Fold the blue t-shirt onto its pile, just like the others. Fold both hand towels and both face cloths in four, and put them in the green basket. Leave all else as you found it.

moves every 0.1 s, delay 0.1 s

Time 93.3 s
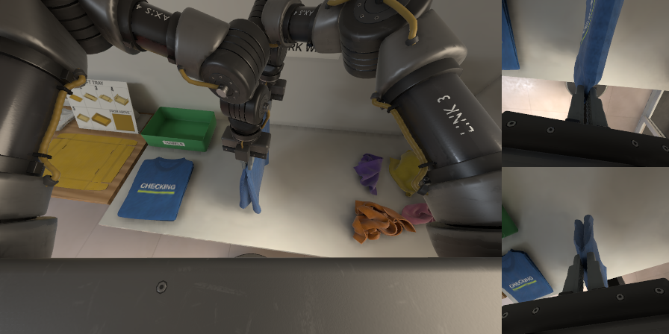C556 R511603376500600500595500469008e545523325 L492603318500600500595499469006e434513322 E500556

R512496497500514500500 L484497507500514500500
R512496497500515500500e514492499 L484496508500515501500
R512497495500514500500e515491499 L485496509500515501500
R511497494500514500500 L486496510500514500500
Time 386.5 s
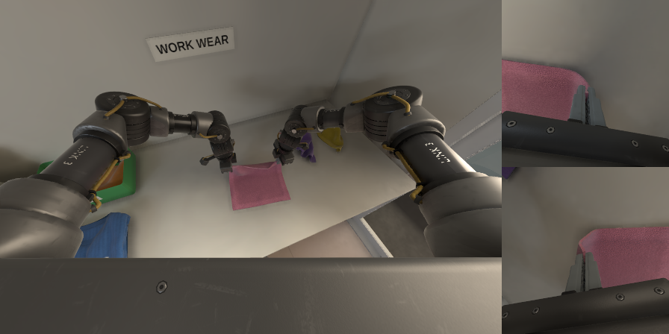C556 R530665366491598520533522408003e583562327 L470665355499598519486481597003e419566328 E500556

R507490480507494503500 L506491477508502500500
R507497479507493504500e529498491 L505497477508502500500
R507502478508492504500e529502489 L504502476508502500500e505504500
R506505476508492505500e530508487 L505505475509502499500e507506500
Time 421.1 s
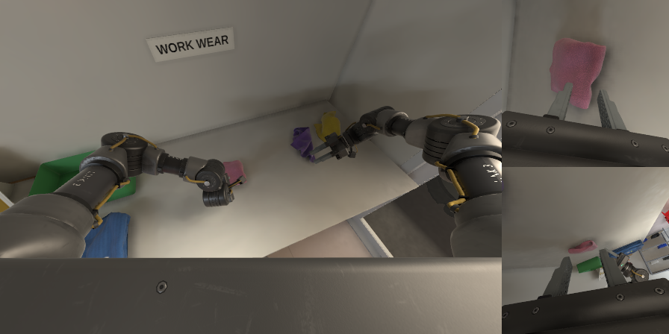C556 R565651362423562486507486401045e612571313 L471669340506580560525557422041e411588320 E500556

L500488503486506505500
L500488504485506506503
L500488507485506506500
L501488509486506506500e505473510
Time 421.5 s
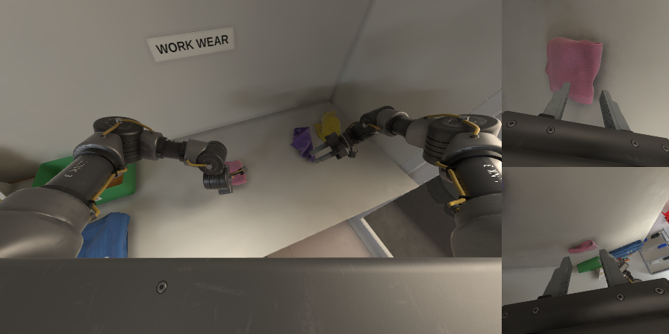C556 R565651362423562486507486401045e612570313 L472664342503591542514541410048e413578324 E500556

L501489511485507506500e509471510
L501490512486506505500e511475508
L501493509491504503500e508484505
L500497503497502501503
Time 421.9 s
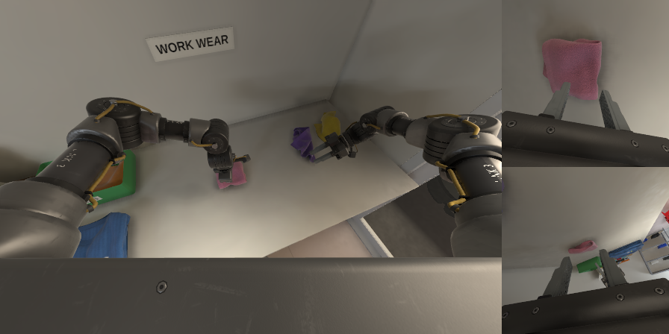C556 R565651362423562486507486401045e612570312 L472660346500597525504525403048e416568327 E500556

hold
hold
hold
hold
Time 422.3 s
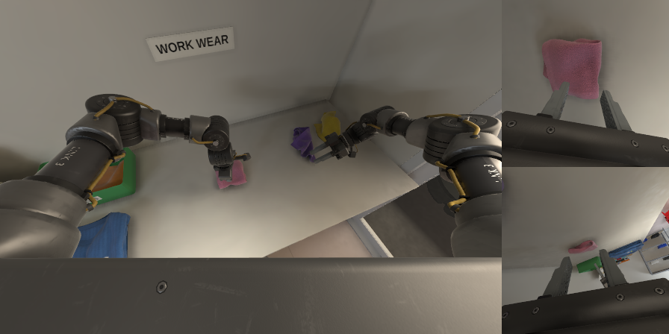C556 R565651362423562486507486401045e612570313 L472660346500597525503525403051e416568327 E500556

hold
L499500501499496499500
L497500502498492497500
L496500504498488496503
L494500505497485495504
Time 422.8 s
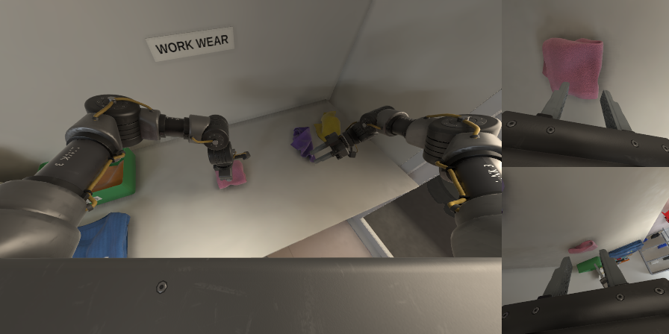C556 R565651362423562486507486401045e612570313 L471660347501597523511523403051e415569327 E500556

L494500506497483495500
L494500505497483494500
L494501505497483494500
L494501506497483494504
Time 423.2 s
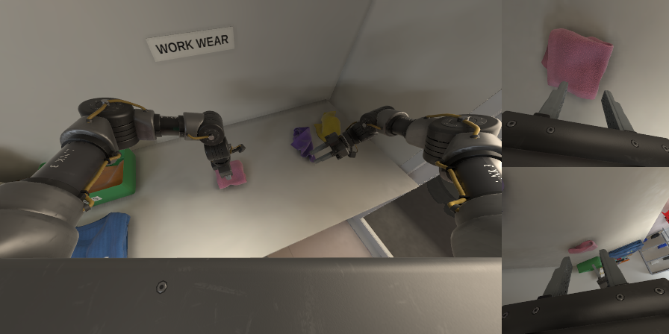C556 R565651362423562486507486401045e612570312 L468660349503598519536517408055e410570326 E500556

L494501506497483495500
L494501505497483495500
L494501505497483494500
L494501505497483494504
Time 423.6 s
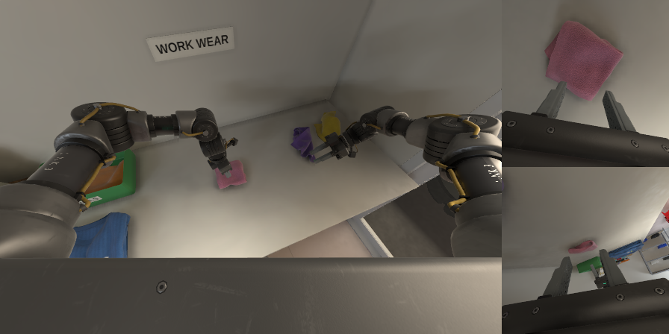C556 R565651362423562486507486401045e612570312 L466660352507599516558509419059e406572324 E500556

L493501506497482494500
L494501506497483495500
L494501506497483495500
L494501505497483494504
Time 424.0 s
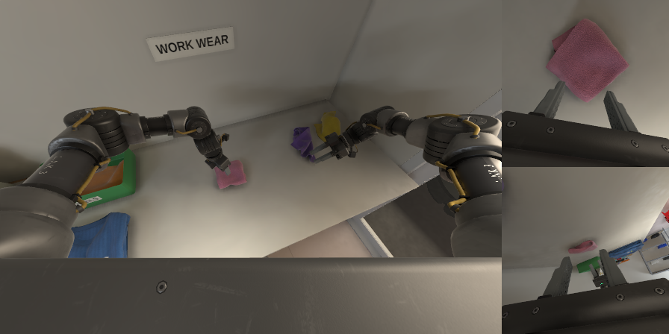C556 R565651362423562486507486401045e612570313 L464661354511598513577500436063e403574322 E500556

L494501505497483494500
L494501505497483495500
L494501506497483495500
L494502506497483494503
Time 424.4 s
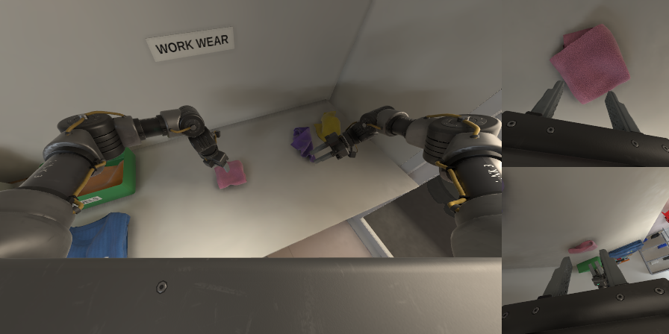C556 R565651362423562486507486401045e612570313 L461661356516598512590491458067e399577320 E500556

L494502506497483494500
L494502505496483495500
L494501505494483495500
L494501505492484496500
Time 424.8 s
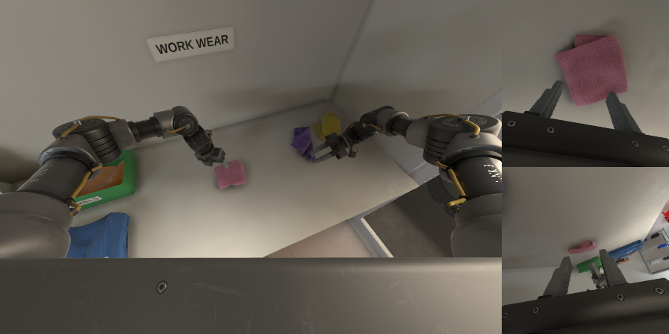C556 R565651362423562486507486401045e612570313 L459662359520597511597482482070e396579319 E500556

L494502506492485497500
L495502506491485497503
L494502505491485496500
L494502505491485496504
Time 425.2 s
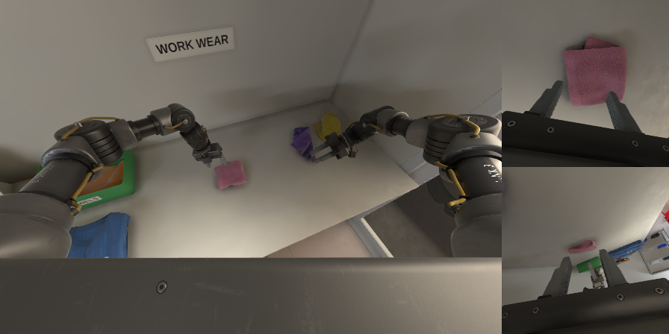C556 R565651362423562486507486401045e612570312 L456663361524597504597476507071e397580319 E500556

L494503505491485497500
L494503506491484497500
L494503506491484497500
L494503505491485497500
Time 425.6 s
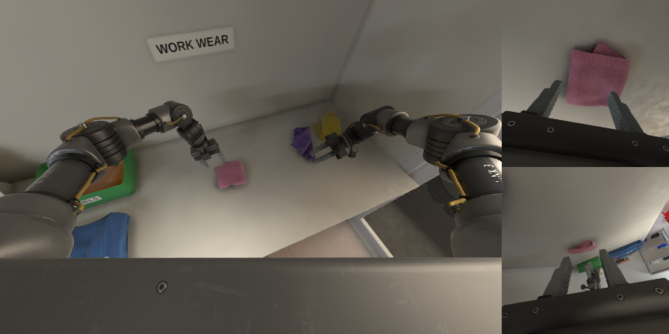C556 R565651362423562486507486401045e612570313 L454664364529596497591474532074e399581319 E500556

L494503505491485496503
L494503505491484496500
L494504505491485497500
L494504506491485497500e511498504
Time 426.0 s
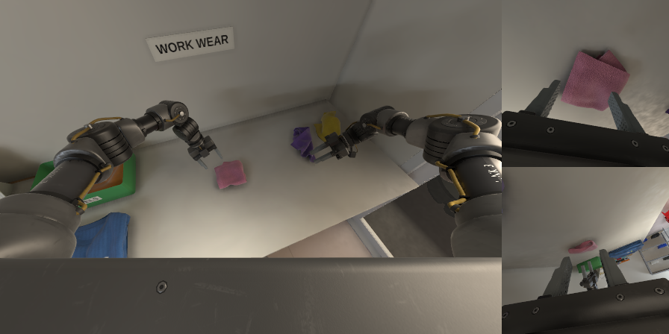C556 R565651362423562486507486401045e612570313 L451665366535593492580475555077e403582320 E500556

L495503506491485497500e512497504
L494503506491484497500
L494504505491484496503
L494505505491485496500
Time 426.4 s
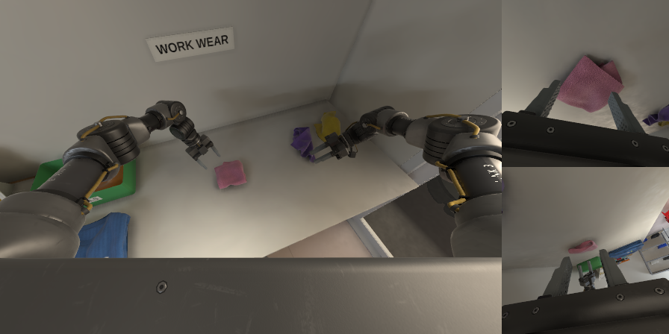C556 R565651362423562486507486401045e612571312 L449667368542590488564480574077e408582322 E500556

L494505505491485497500e524498506
L495504506491485497500e524498505
L495503505493487498500e520501503
L496502503495491498500e516503501
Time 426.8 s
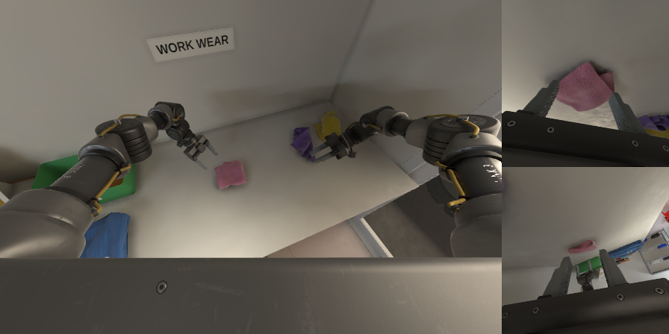C556 R565651362423562486507486401045e612571312 L446669370549586486545488588080e418582324 E500556

hold
L499500501499499500500
hold
hold
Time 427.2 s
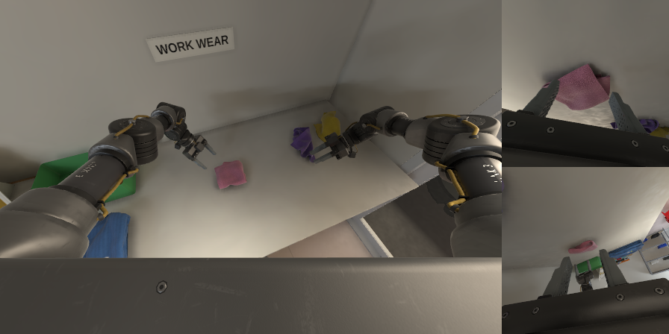C556 R565651362423562486507486401045e612571313 L446670371551585486540491591080e420582324 E500556

L500500500502503501500
L500500499503507501495
L499500499504512502500
L500500500506515503494
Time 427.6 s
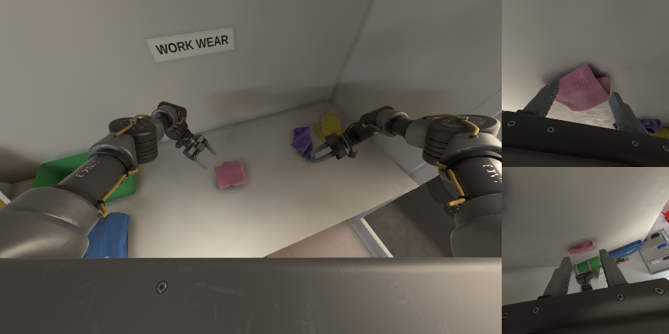C556 R565651362423562486507486401045e612571313 L446670371549586485546489588075e420581324 E500556

L500500500507516504500
L500500500507516504496
L500500500507517503500
L500501500506517503496
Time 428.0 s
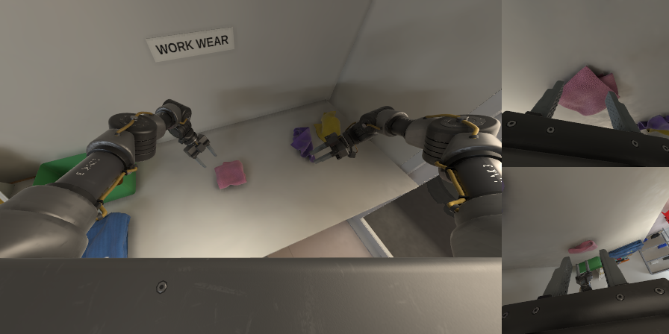C556 R565651362423562486507486401045e612571313 L446670371541590483566484573067e420579325 E500556

L500502500506516504500
L501501501507516504497
L500501501507516503500
L499501500507516503496
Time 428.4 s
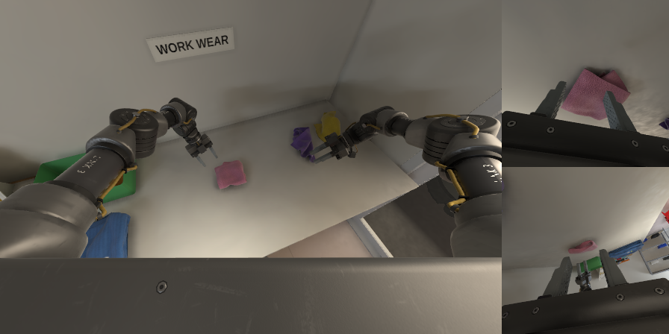C556 R565651362423562486507486401045e612571313 L446670372532593483582481554060e421576326 E500556

L499502499507517504500
L500501500507517504496
L501501500506516503500
L501502500506516503497
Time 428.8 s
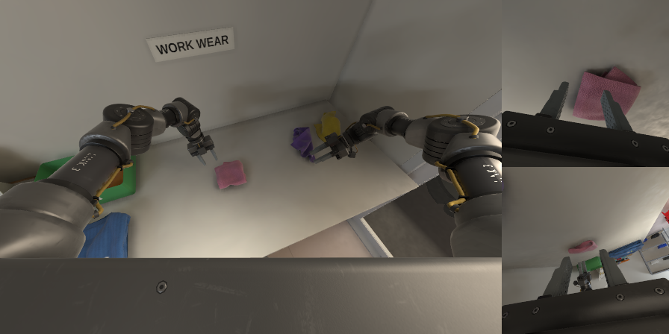C556 R565651362423562486507486401045e612571313 L446671372523596486594482530052e419573326 E500556

L501503500507516503500
L500503500507516504496
L499502500507516504500
L500502500506516503497
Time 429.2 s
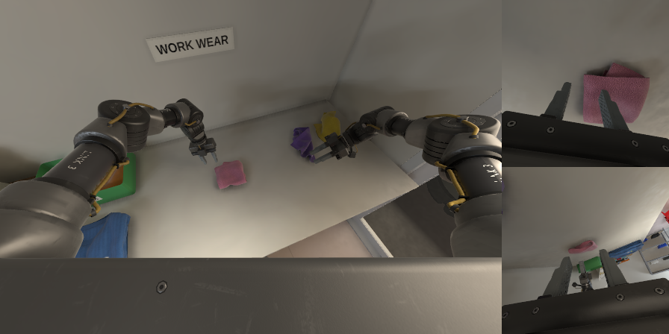C556 R565651362423562486507486401045e612571313 L446672372515598491599485506045e418571327 E500556

L501503500506516503500
L501504500506516503500
L501506500505517503500
L501509499503517503497
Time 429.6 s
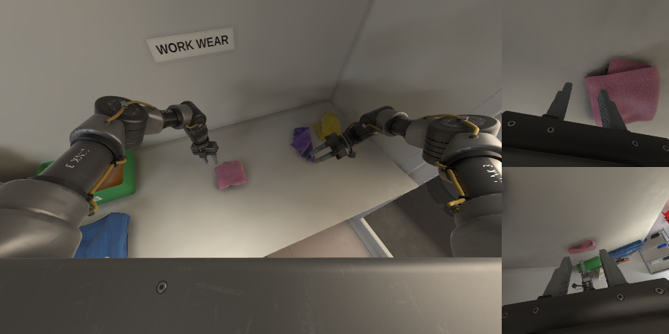C556 R565651362423562486507486401045e612571313 L446674372510599496598490481042e417570327 E500556

L502512499502516503500
L503514499502515503500
L503512498502513503500
L502509499501509502500
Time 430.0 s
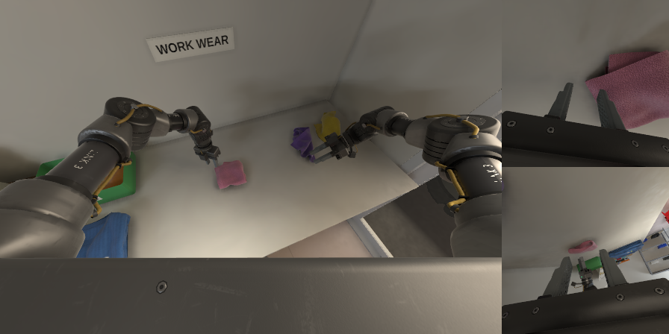C556 R565651362423562486507486401045e612571313 L447679371504600498591495459039e422572327 E500556

L500505499501505501500
hold
hold
hold
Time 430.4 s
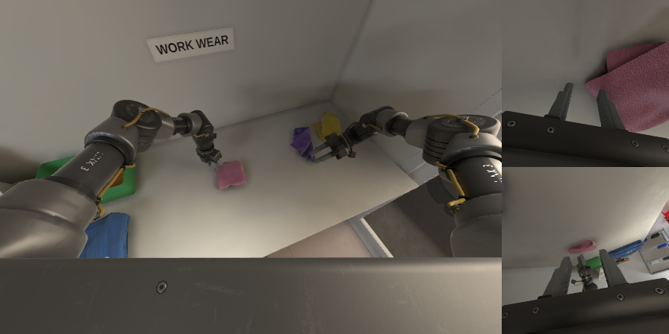C556 R565651362423562486507486401045e612571313 L448681371503600499588497453039e423573327 E500556

L501503500
L502507501
L502510501499500499500e506515496
L501510501e506516496
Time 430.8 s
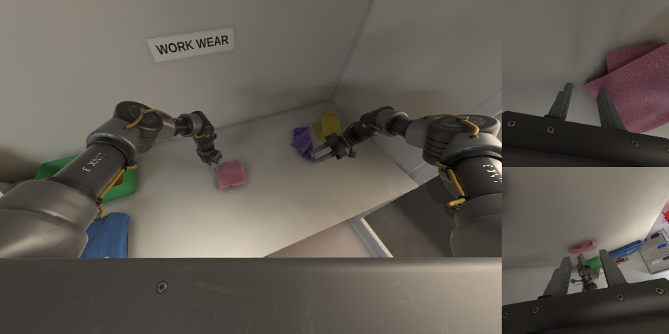C556 R565651362423562486507486401045e612571313 L448682371503600499588497453039e425576326 E500556

L501511500e507514496
L501509500500500499500e506512497
L501506500e504508498
hold
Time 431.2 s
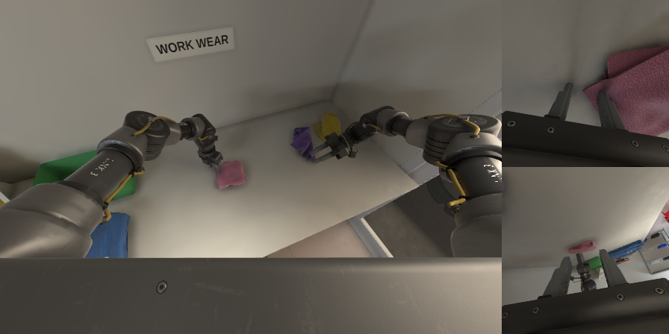C556 R565651362423562486507486401045e612571313 L448686372505600498588495453039e427580325 E500556

hold
hold
L501503499500500501492
L503503498500500501485
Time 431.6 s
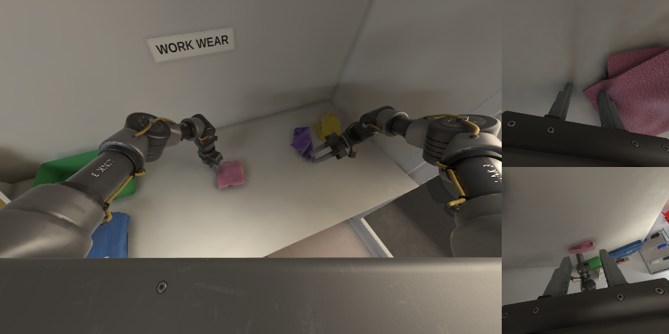C556 R565651362423562486507486401045e612571313 L448686372505600498588495453039e427580325 E500556

L504502498
L505503497500500500481
L503502498
L503502498500500500491
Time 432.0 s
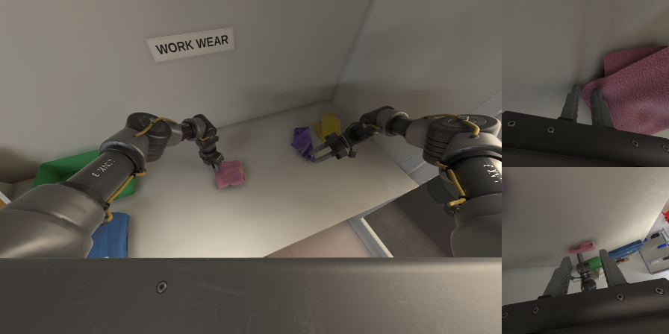C556 R565651362423562486507486401045e612571313 L450686371505600498588495453017e427580325 E500556

L504501497500500500491
L504502497500500500495
L504502498
hold
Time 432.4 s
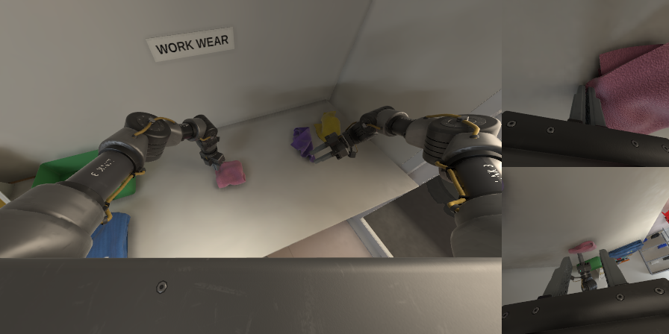C556 R565651362423562486507486401045e612571313 L451686370505600498588495453003e428580325 E500556

L502502498
hold
L501501499
hold
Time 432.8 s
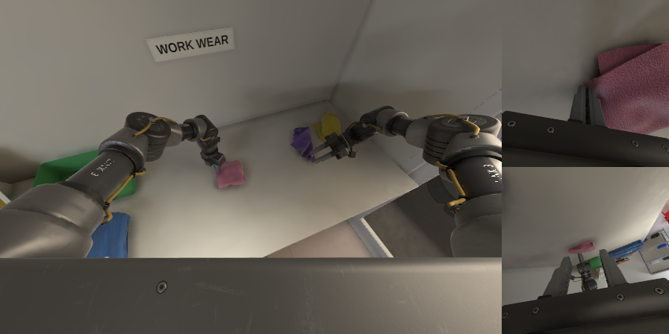C556 R565651362423562486507486401045e612571313 L452686370505600498588495453003e428580325 E500556

hold
L500498500
L501494500500501500500
L502490501
L503487502500502499500
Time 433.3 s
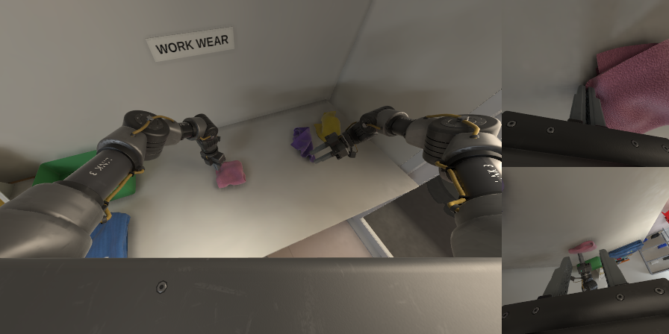C556 R565651362423562486507486401045e612570312 L452684370505600498588495452003e427578326 E500556

L504485502500502499500
L505485501500503499500
L508486502500503498500
L511486503499504498500
